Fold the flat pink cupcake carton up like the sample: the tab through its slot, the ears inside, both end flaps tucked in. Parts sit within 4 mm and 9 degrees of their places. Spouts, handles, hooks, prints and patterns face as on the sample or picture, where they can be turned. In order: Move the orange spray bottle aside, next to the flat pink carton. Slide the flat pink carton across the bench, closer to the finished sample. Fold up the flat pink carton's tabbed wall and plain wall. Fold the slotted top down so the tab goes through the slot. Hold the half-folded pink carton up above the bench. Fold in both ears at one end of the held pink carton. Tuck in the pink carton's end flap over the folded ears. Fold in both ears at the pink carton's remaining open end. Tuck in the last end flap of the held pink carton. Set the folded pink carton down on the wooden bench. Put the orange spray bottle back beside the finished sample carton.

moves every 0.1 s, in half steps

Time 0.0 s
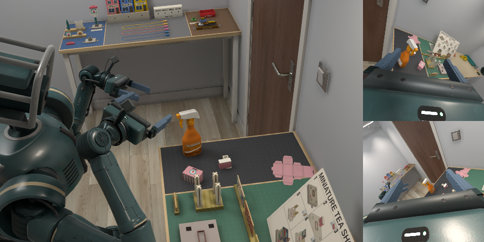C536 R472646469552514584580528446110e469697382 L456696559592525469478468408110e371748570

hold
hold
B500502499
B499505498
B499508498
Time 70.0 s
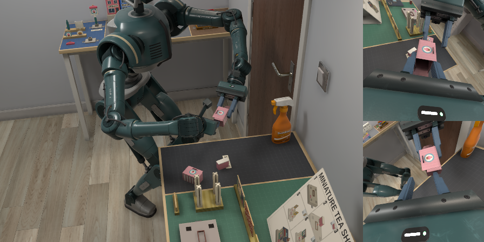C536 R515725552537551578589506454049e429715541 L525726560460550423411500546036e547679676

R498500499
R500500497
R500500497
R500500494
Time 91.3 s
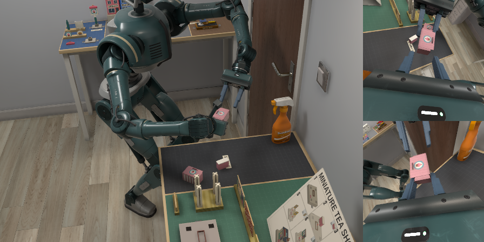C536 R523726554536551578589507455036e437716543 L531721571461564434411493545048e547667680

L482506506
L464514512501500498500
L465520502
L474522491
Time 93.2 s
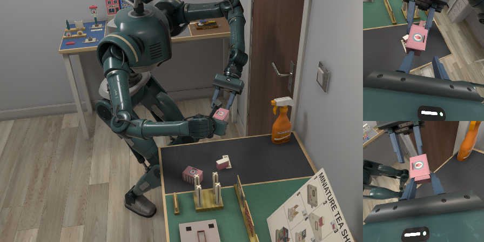C536 R523726554536551578589507455036e437716543 L523726570461565435411493546048e546667678

L503500503
L502500504
L503498505
L516490506e500490506
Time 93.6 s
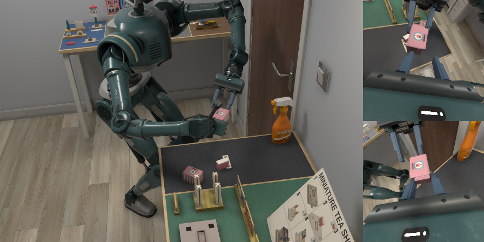C536 R523726554536551578589507455036e437716543 L524725571461565435411493546048e546667679

L527482505
L534480497
L530482489
L518488491
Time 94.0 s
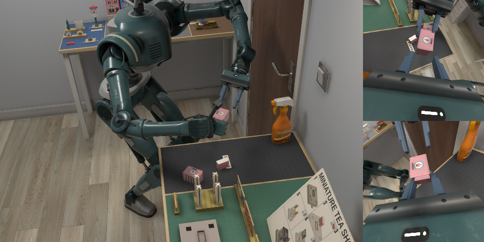C536 R523726554536551578589507455036e437716543 L531721570461565435411493546048e546666679

hold
L500500500
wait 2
L498508493
L493516486
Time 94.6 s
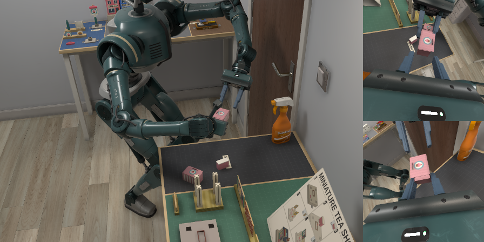C536 R523726554536551578589507455036e437716543 L531722569461565435411493546048e546667678

L488522477
L486526473501498498497
L488524477
L492518485500500500497
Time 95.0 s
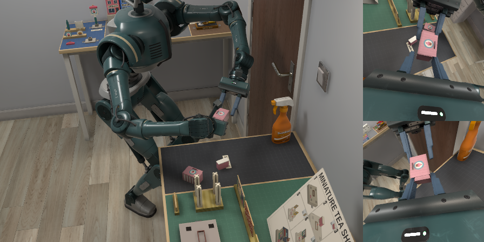C536 R523726554536551578589507455036e437716543 L528727564462566435411493545045e544670673

L496508492
L498502496500500500497
hold
L500500500500500500497
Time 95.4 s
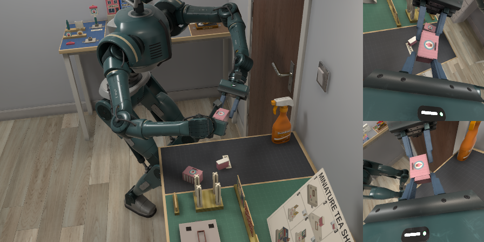C536 R523726553536551578589507455036e437716543 L527728563462566435411493545039e543671671

hold
L503500500500500500497
hold
hold
R499500502500500500512
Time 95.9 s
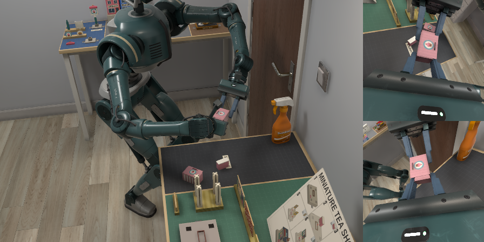C536 R523726553536551578589506454036e437716543 L527728563461566435411493546036e543671671

hold
hold
hold
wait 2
R498500499
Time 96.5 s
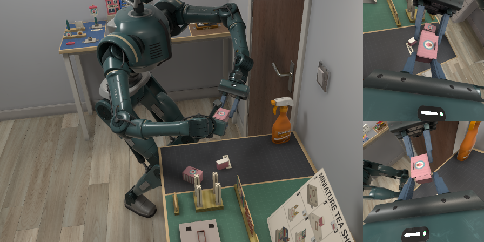C536 R523726554536551578589507454048e437716543 L528728563462566435411493546036e543671671

R496496492496500502500
R491494482492500504500
R485492474489500507500
R479492472488500508500
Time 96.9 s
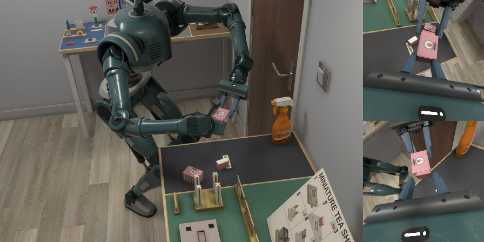C536 R520725549534557574588507454048e436713541 L528728563462566435411493546036e543671671

R476494485489500507500
R472498502492500504500
R476502513496500502500
R482502519
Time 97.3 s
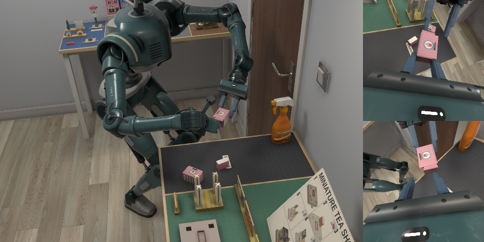C536 R515725550533562571588507453048e431712540 L528728563461566435411493546036e543671671

R493502518 L500500500
R503500513
R504500508
R504500508
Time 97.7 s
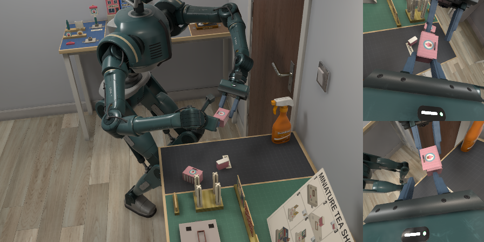C536 R515725553533562571588507453048e430712540 L528728563461566435411493546036e543671671

R502500507
R503500505
hold
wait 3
R500500500
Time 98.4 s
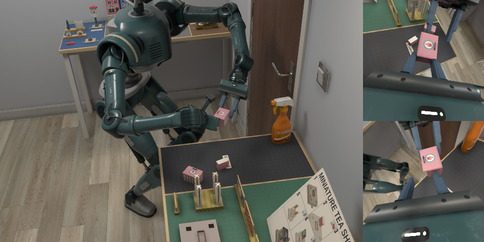C536 R515725553533562571588507453048e430712540 L528728564462566435411493546036e543671672

R498500499
hold
R498500499
hold
R500500497
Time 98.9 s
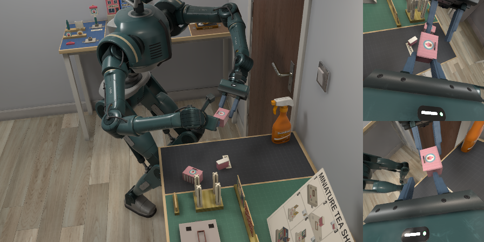C536 R515725553533562571588507453048e430712540 L528728563461566435411493546036e543671671

R500500497
R498500496
R497500495
R493492484
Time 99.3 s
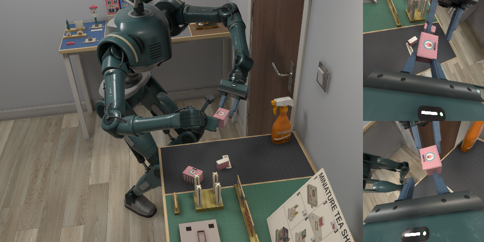C536 R514725552533562572588507454048e430712540 L528728563461566435411493546036e543671671

R488482474 L500504500
R491472479499504502500 L503520500498498499500
R498464493497510503507 L505542497495496496500
R505462504495520503500e485492496 L509568495494496495500
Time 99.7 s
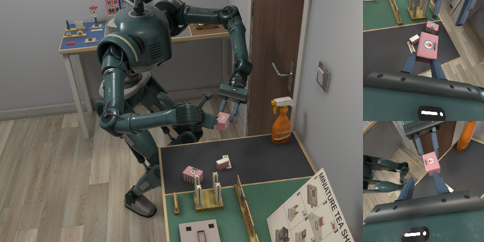C536 R513718549536563569585507448053e429709539 L528734563464565433410496544036e544674671

R508460509492528504500 L512588495495496493500
R511464509492534506500 L511596493495496493500
R512464507492534506500 L508592496
R518464507492532506500 L507576498
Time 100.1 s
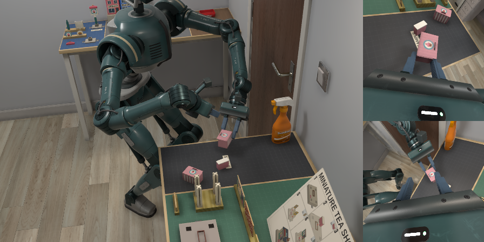C536 R516709550549569554570507428055e424706538 L530755562467564431410500543036e543689670

R526466506492530506500 L504554498
R538468508491528505500 L501534498
R550468508492528504500 L500518500
R563468511493528505500 L500510500
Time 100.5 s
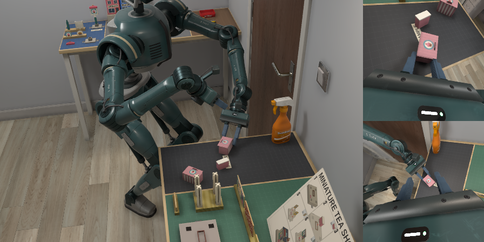C536 R525702552556574538552504415055e430703537 L530761562467564431410500543036e541695669

R568470513493526505500 L500508500
R559476510495520503500
R543484508496516502500
R523492504
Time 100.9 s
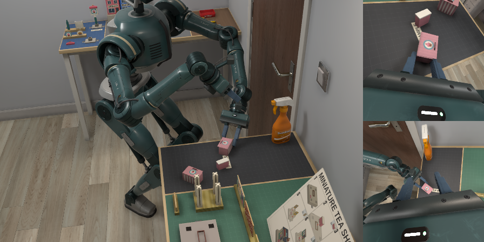C536 R537697554558577527539502408055e443699538 L530762562467564431410500543036e541696668

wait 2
R500500500500500500500
L502502501
L502504501
L500504500
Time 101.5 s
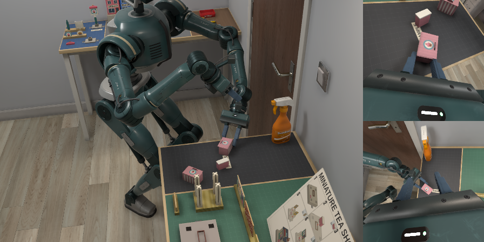C536 R537697554559577526539502408055e444699539 L531762562467564431410500543036e541696669

hold
L500506500500500500524
hold
hold
hold
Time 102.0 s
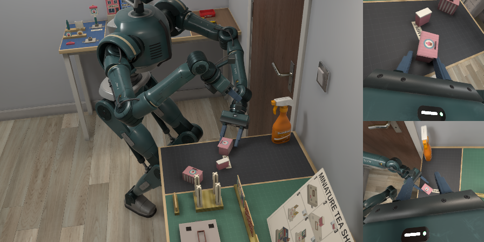C536 R537697554559577527539502408055e444699539 L531763562467564430410500543058e541697669

hold
hold
R502500501
R515504507500504500500
R531506516499506502500 L502500501
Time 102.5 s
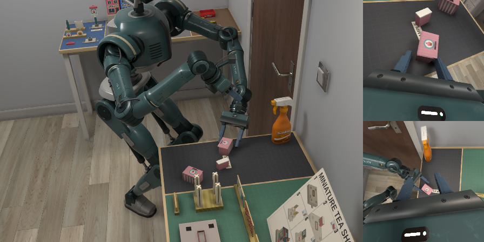C536 R538697555559577526538502407055e445699539 L531763562467564430410500543060e541697669

R549510523496510502500 L507496514
R563514527496512502500 L514492530
R569514527497510500500 L516482550
R570516525499508502500 L513474563e537458555
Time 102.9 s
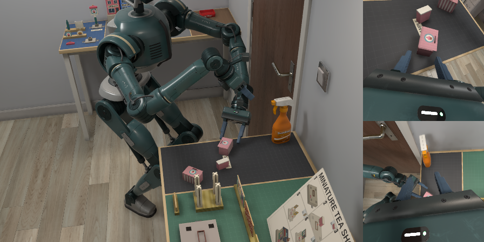C536 R551700560560578520531501405055e456699543 L533761568467564430409500543060e546694675

R570516522499506502500 L503466565
R571516518497504500500 L491460563
R572516514498504499500 L487456562
R571518512 L486458557
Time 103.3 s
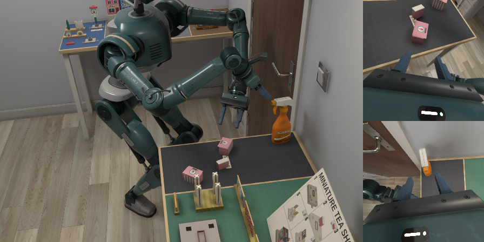C536 R567704564559579517527500404055e469697550 L532752582468564430409500542060e552682688

R557516506 L488464545
R541512503 L491472532
R520504501 L494486516
hold
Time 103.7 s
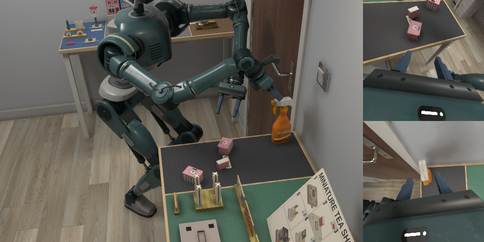C536 R577706566559579517527500404055e476695555 L531746590467564430409500542060e554675694

hold
hold
R500502500
hold
hold
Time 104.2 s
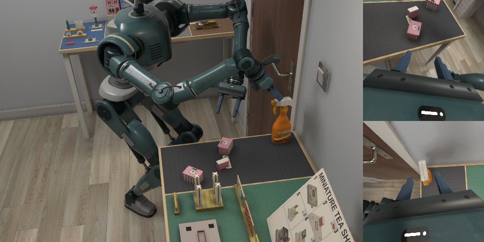C536 R577706565560578517527500404055e476696555 L531746590467564430409500543060e554675694

hold
R507508501500500500496
R516518503
R523530506500500500496
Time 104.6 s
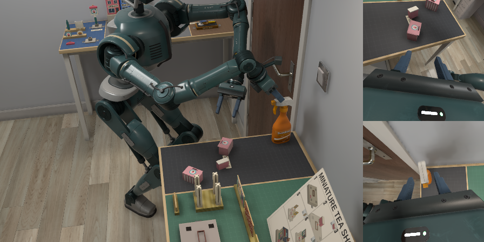C536 R579709566560578517527500404048e477696556 L531746590467564431410500543060e554675694

R529538509500500500496
R531542510500500500496
R531540510500500500496
R525532508500500500496
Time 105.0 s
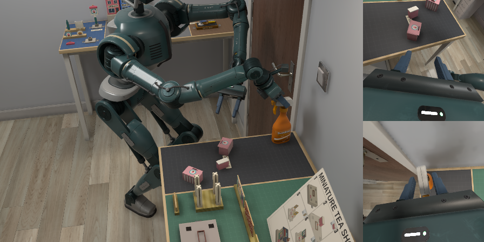C536 R586718568559579517527500404040e481698560 L531746590467564431409500543060e553675694

R517522504500500500496
R509512502500500500496
R503502503500500500496
R500500500500502500496
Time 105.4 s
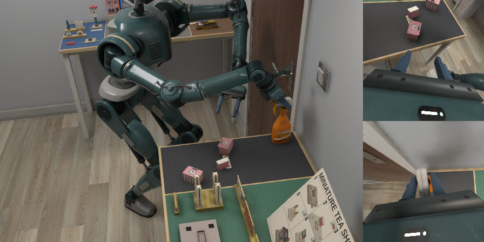C536 R587720569559579517527500404032e483698562 L531746590467564431410500543060e553675694

R498500499500502500496
R498500499500500500496
R500498500500500500496
R500498500500500500496
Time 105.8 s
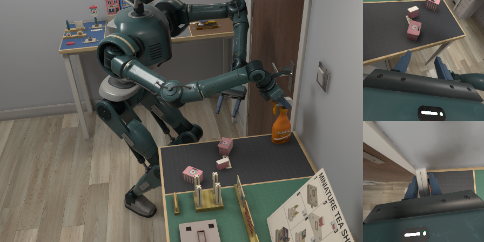C536 R587720568559579516526500403024e482698562 L531746590467564431410500543060e554675694

R500500500500500500496
R500500500500500500496
R500500500500500500496
R500498500
R493480499
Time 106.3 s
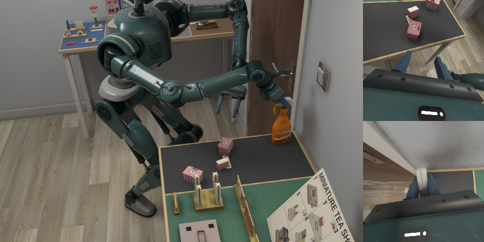C536 R587720568559579516526500404022e482698562 L531746590467564431410500543060e554675694

R481460497500498500496
R463438495500498497500
R442432491
R424438488501498498500
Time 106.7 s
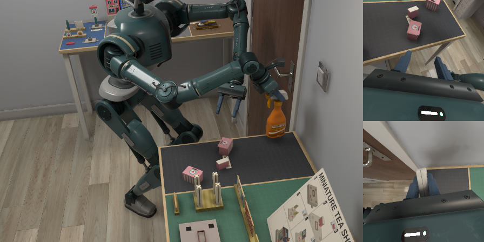C536 R579710567559579517527500404022e477696556 L531746590467564430410500543060e554675694

R412448489
R409464487500498500500
R408478485498496499500e434518460
R405488486e429522464
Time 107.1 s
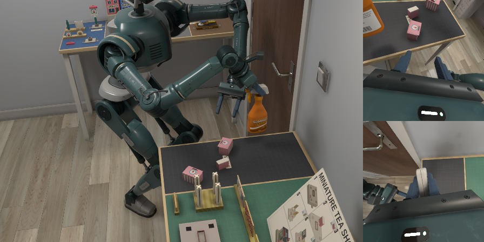C536 R560702564559579518529500404022e463698546 L531746590467564431410500543060e554675694

R404492487500498500500e420516464
R404496487502496501500
R402496486
R401496485
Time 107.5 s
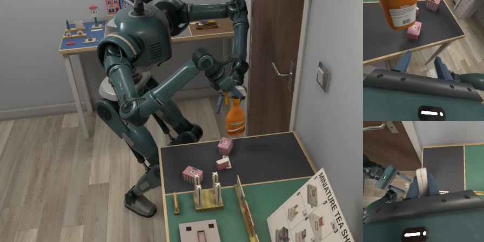C536 R538701561558579519531500405022e445701539 L531746590467564431410500543060e554675694

R402496486498498499500
R404496487498496499500
R408498488501496498500
R408512485
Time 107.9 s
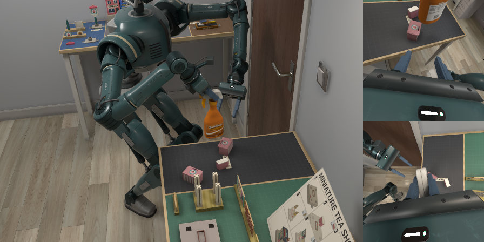C536 R517701559559578520532500405022e423699536 L531746590467564431410500543060e554675694

R409528487500498500500
R421544488
R438556493499498502500
R461556496
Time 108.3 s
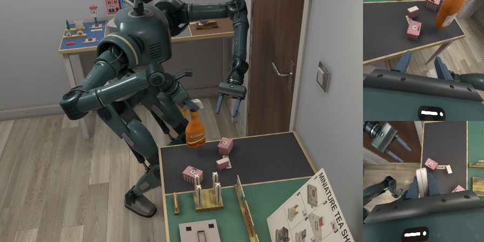C536 R501711556559578521534500406022e395687540 L531746590467564431410500543060e554675694

R480548496
R493530496
R497516500
R499508502
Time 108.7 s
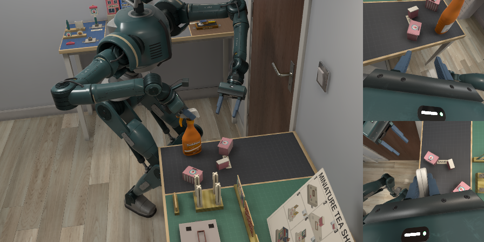C536 R498719556558578521534500406022e391681542 L531746590467564431409500543060e554675694

R498504499
R498500499
hold
hold
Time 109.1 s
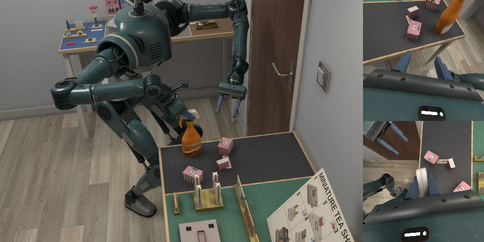C536 R498720556558578521534500406022e391681543 L531746590467564431410500543060e554675694

R500502500502500501533
hold
hold
hold
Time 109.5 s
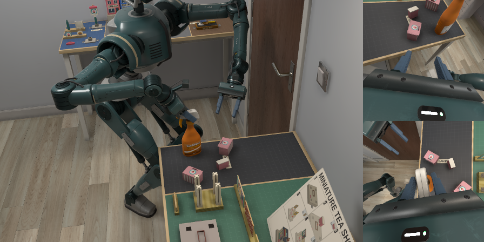C536 R498720556558579521534500406044e391681542 L531746590467564431410500543060e554675694

hold
hold
hold
hold
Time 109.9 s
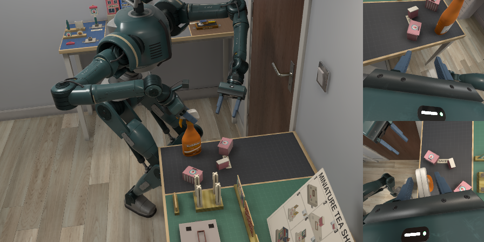C536 R498720556558579521534500406055e391681542 L531746590467564431410500543060e554675694

R496492499
R488480495
R478464492
R472450490
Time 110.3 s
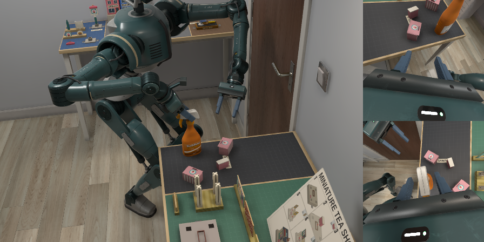C536 R495716555558579521534500406055e388677544 L531746590467564431410500543060e554675694

R472440490
R475436489
R479440490
R485454496
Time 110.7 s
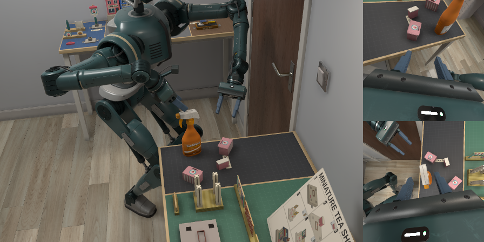C536 R489703553558579521534500406055e383670548 L531746590467564430410500543060e554675694

R493470499e497504500
R498488499e503508497
Re501504498
hold
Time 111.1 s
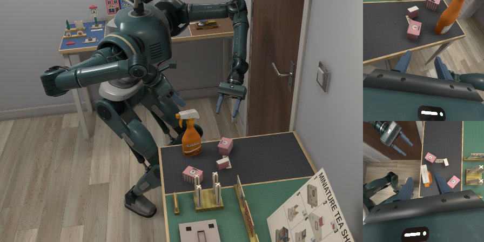C536 R489699553558579521534500406055e383671548 L531746590467564430409500543060e554675694

hold
hold
hold
hold
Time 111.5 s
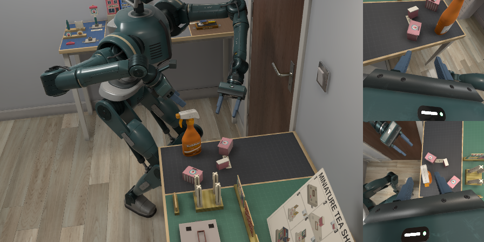C536 R489699553558579521534500406055e383671548 L531746590467564431410500543060e554675694

hold
hold
hold
hold
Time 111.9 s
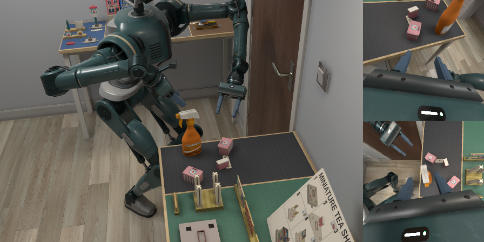C536 R489699553558579521534500406055e383671548 L531746590467564430410500543060e554675694

done
